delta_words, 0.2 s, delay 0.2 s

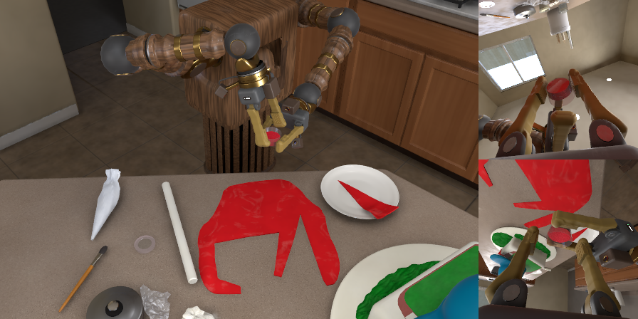R 63 607 806, 30 94 -17, 50 0 87, 66. L 63 636 803, -50 0 -87, 87 0 -50, 36. Camera 845, -1 65 76, 100 1 0

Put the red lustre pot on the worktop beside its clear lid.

R down 4 tipaway 0 L right 0 close 10
